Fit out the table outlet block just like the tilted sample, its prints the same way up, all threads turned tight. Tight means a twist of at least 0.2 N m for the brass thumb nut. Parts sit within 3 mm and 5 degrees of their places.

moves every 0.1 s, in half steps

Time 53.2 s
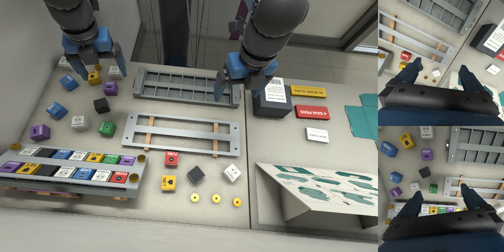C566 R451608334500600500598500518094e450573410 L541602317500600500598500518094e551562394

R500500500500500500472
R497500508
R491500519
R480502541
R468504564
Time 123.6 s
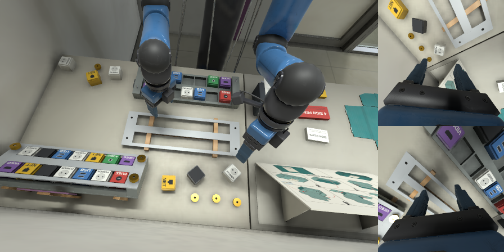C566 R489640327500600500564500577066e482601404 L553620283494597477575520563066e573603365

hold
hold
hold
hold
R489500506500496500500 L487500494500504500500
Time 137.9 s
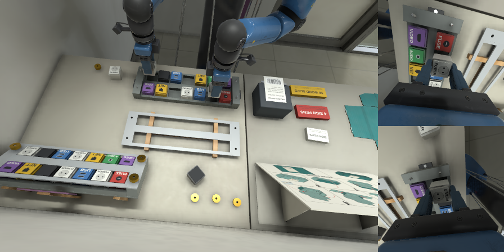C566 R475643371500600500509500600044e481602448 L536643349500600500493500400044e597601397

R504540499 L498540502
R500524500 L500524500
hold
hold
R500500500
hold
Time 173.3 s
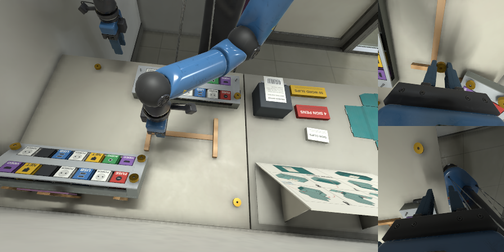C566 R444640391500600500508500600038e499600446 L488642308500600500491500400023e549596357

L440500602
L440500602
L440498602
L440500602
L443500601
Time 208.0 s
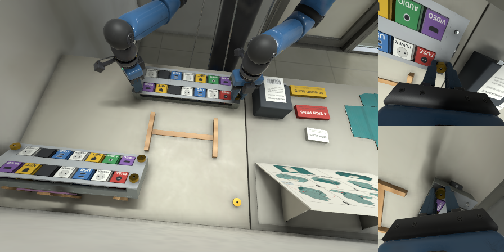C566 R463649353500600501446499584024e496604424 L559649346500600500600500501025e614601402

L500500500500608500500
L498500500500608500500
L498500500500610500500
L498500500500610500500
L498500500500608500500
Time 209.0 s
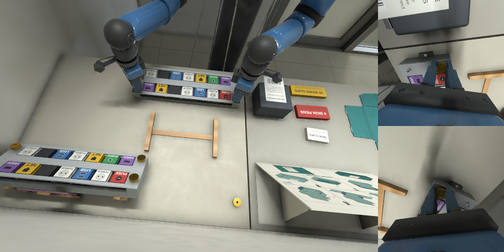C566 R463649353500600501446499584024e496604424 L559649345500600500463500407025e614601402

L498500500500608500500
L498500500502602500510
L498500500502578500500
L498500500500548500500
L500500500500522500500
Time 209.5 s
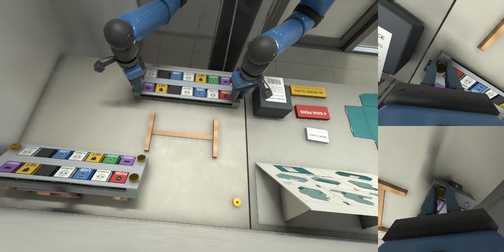C566 R463649353500600501446499584024e496604424 L559649345500600500405500469025e614601402

hold
L500500500
hold
hold
L500500500
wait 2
R500498498500546500500 L500500500500452500500
R500498498500590502500 L500500500500402500500
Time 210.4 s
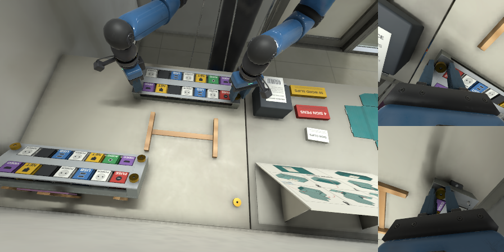C566 R463649353500600501458499591024e496604424 L559649345500600500408500461035e614601402

R500498498500606502500 L500500500500384500500
R502498498498608500500 L500500500500384500500
R502498498498608500500 L500500498500384500500
R500500498500608500500 L500500498500382500500
R500500498500608500500 L500500500500384500500
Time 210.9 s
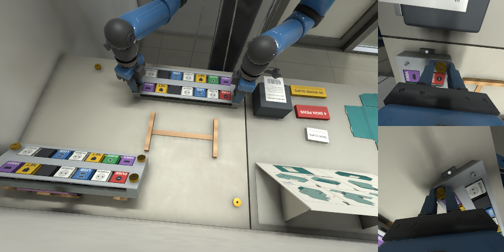C566 R463649353500600500554500584023e497604424 L559649345500600500495500400035e614601402

R500500498500608500500 L500500500500384500500
R500500498500608500500 L500500500500384500500
R500500498500608500500 L500500500500390500479
R500500498500608500500 L500500500500418500500
R500500498500606500500 L500498498502452500500
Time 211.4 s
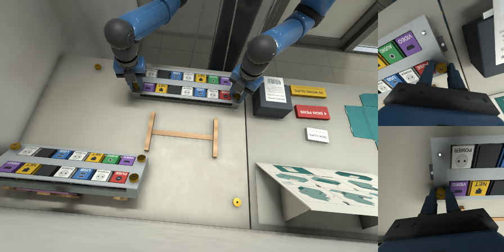C566 R463649353500600500600500498023e497604424 L558649346500600500581500441031e614601402

R500500498500606502500 L502500498502478500500
R500500498500608502500 L500500500500494500500
R500500498500608500500
R500500498500608500500
R500498498500608500500
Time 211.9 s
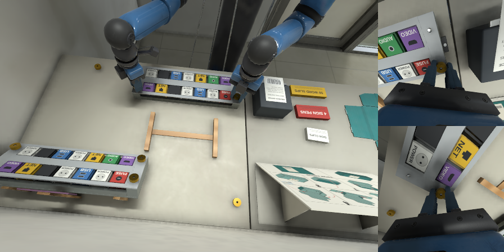C566 R463649353500600500560500420023e497604424 L559649345500600500586500450025e614601402

R500498498500606500500
R500498498500598500500
R500500498500588500500
R500500498500584502500
R500500498500578502500
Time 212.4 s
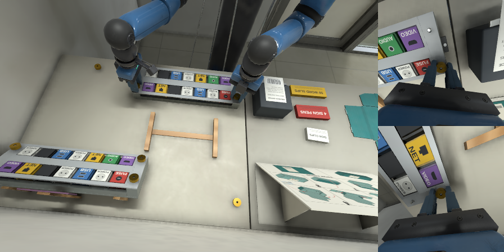C566 R463649353500600501467501406025e496604424 L559649345500600500586500450025e614601402

R500500498498548500500
hold
hold
R498498498500528500500 L500500500500544500500
R498498498500554500500 L500500500500588500500
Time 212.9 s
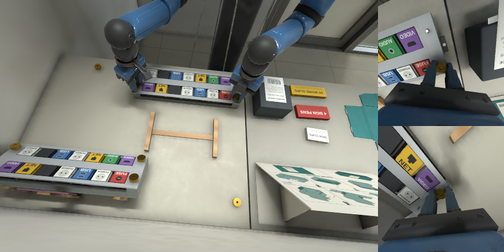C566 R463649353500600500442500418024e497604424 L559649345500600500579500438025e614601402

R498500498500562500500 L500500500500592500500
R498500498500558502500 L500500500500584500500
R498500498500536502500 L500500500500580500500
R498500500500514500500 L500500500500574500500
L498498500500546500500
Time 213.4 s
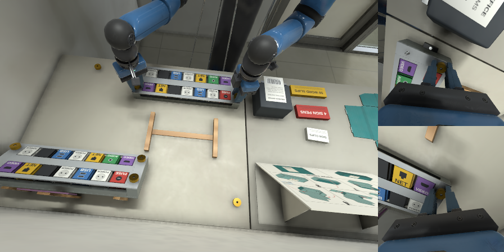C566 R463649353500600501416500446025e496604424 L559649345500600500511500401024e614601402

hold
hold
hold
R498498500500500500511 L498498500500528500500
L498498500500554500500
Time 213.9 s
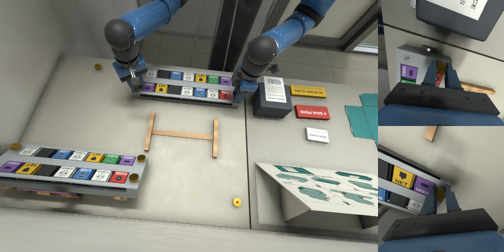C566 R463649353500600501416500446025e496604424 L559649345500600500503500400023e614601402

L498498500500562500500
R500496500500500500519 L500500500500558500500
R500484500 L500500500500536500500
R498472502500496500500
R484470510500484500500
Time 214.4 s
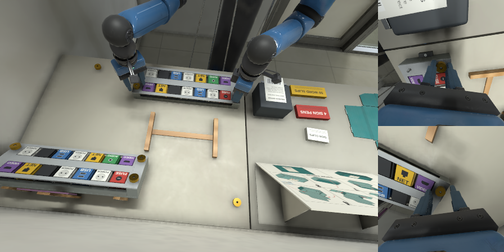C566 R463645353500600500416500445044e496604423 L558649346500600500460500408025e614601402

R467476521500468500500 L502500498500502500500
R444488536500446500500
R424496549500428500500
R415500554500420500500
R413500556500416500500
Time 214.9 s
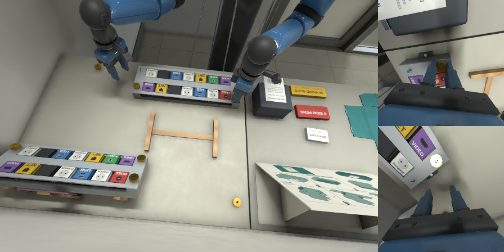C566 R446642364501600500456500410044e494604424 L558649346500600500459500409025e614601402

R413500556500414502500
R413502558502414502500
R415516556502418502500
R422538549502424502500
R440550540502442500500
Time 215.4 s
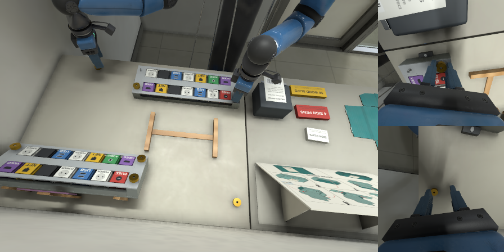C566 R423646379500600500533500405044e488603423 L558649346500600500459500409025e614601402

R460546524502462500500
R480532513500480502500
R493514505500492502500
R500502500
hold
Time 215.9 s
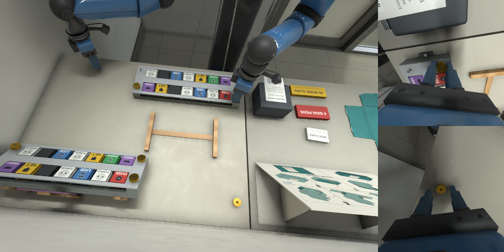C566 R417653383500600500550500413044e486603422 L558649346500600500459500409025e614601402

hold
hold
L500500500500500500500
hold
hold
hold
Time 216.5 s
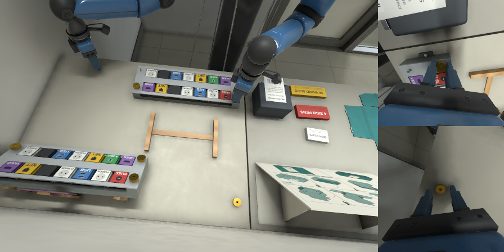C566 R417653383500600500550500413044e486603422 L558649346500600500459500409025e614601402

R500510500 L502500498500500500511
R500518500
R500524500 L502498498
R500524500500500500469 L502496498500500500519
R500516500 L502484498
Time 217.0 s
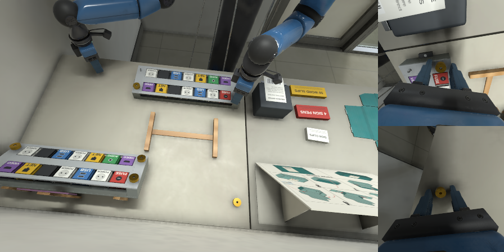C566 R417659383500600500550500413043e486603422 L559648345500600501459500409044e614601402

R500506500 L501472496500498500500
R500502500 L497470481500492500500
L496476461500484500500
L494486432500474500500
L493496410500466498500
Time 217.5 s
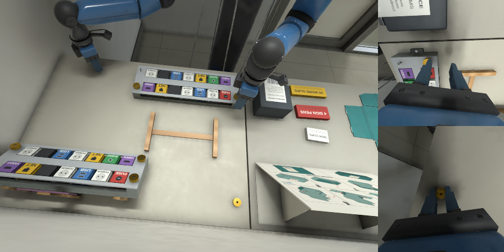C566 R417659383500600500550500413023e486603423 L558642334499600501474500403044e607603397

L491500394500460498500
L491500385498456500500
L491500385498456500500
L491500385500456500500
L491498383500454500500
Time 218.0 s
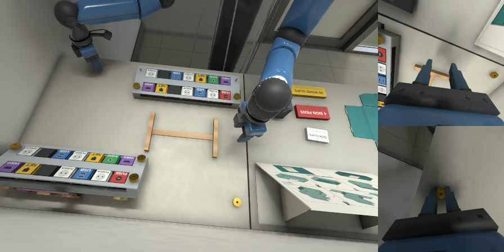C566 R417659383500600500550500413023e486603423 L555642302500600501515501401044e591603374

L491498383498456500500
L489500385498456500500
L489500385498456500500
L489500385498456500500
L490506387498456500500
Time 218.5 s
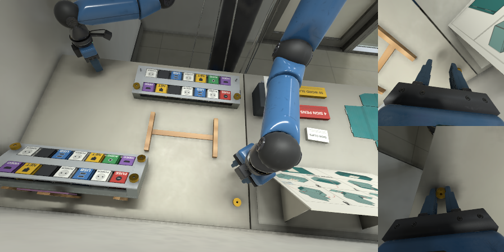C566 R417659383500600500550500413023e486603423 L553642273500600501552501414044e582594346

L490524402498462500500
L492540414498468500500
L493546438498476500500
L496544461498484500500
L497530481
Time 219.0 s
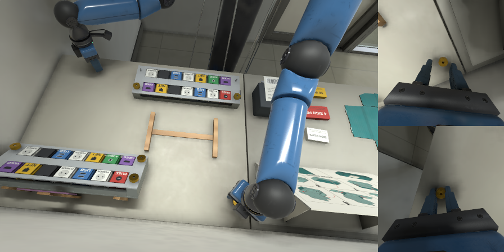C566 R417659383500600500550500413023e486603423 L551653252500600501573500432044e577580327

hold
hold
L500500502500500500500
hold
R500500500 L500502500
R502486500500498500500 L500508500
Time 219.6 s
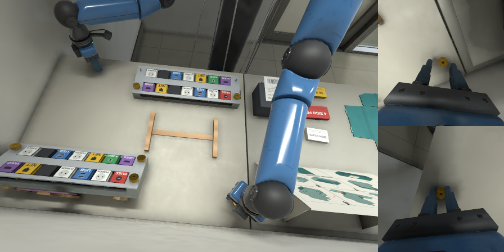C566 R417659383500600500550500413023e486603423 L551654252500600500574500432044e577579326

R506466499500494500500 L498516500
R521444495500482500500 L498522498
R540428492500466500500 L500522498500500502469
R561436487500446500500 L502516500
R579454483500428498500 L502510502
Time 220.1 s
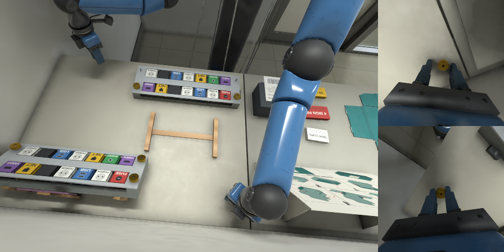C566 R423646381499600500566500425023e491604424 L550659252500600500573501432044e576577324

R591476483500418498500
R594492481500414500500
R594500481500414500500
R596502482500414498500 L500500500
R587504483500420498500
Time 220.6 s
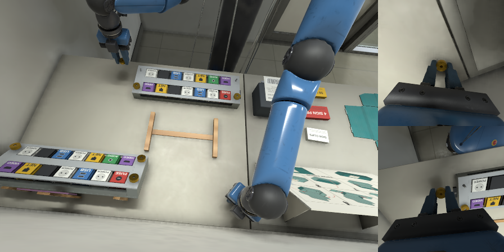C566 R451641376499600500600501502023e502604433 L551659252500600500573501432025e576577324

R577506483500430498500
R556512488500448498500
R533518493500468500500
R517514496498484500500
hold
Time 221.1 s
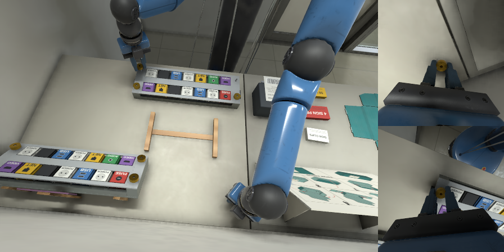C566 R465644373499600500590500543023e505604439 L551659252500600500573501432025e576577324

hold
R500502500 L500480502500498500500
R500504500 L501460508500494500500
R500506500 L502444529500482500500
R502506502 L505436547500472498500
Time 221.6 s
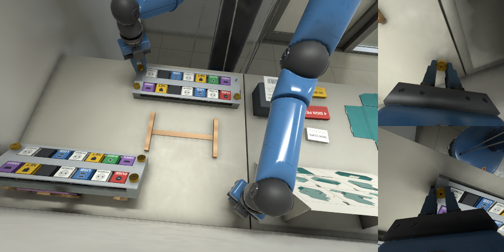C566 R465645373500600500590500543023e505604440 L551652254499600500578500437025e578582329

R500506502 L508442572500456498500
R500504500 L508458598502438500500
L509478615502428500500
L510492621502424500500
L512500623502422500500
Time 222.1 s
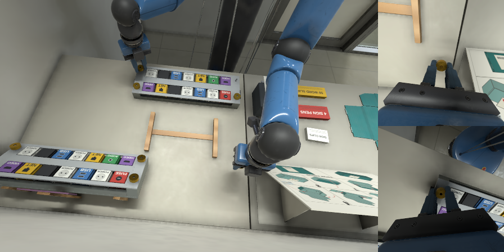C566 R465646373500600500590500543023e505604440 L553642277500600499598500483025e584598354

L512502623502422500500
L510502623502422500500
L510500623502422500500
L510500623502422500500
L512502623502420500500
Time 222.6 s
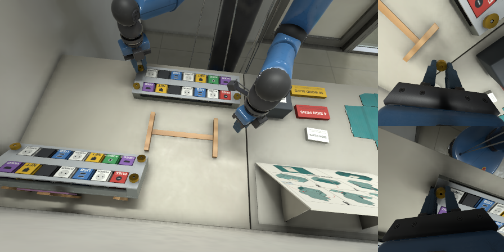C566 R465646373500600500590500543023e505604440 L557642315500600500580500560025e595604381

L512502621502420500500
L510502621502422500500
L510502621502424500500
L511500619502424500500
L510502611502430500500
